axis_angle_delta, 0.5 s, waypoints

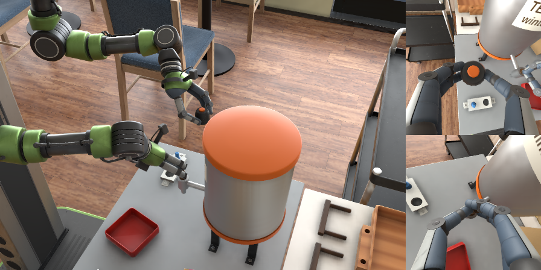R 532 25 175, 62 33 -71, 76 -46 45, 0, tips 0 -7 142, 12 -5 140, -12 12 146. L 536 190 234, 69 -18 -70, -25 -97 0, 32, tips 0 25 144, 12 -23 146, -12 -25 146. Camera 830 -702 1068, -22 68 -70, 95 31 0

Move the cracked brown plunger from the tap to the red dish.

right position: -0.1 0.0 3.8; rotation: -0.25 -0.97 0.01 0.2; thumb: 0.0 2.3 -1.4; index: 0.0 -1.0 -0.6; middle: 0.0 -2.4 -1.2
left position: -0.1 0.0 0.1; gripper: 1.7; thumb: 0.0 -3.0 -1.3; index: 0.0 2.4 -1.0; middle: 0.0 2.9 -1.2
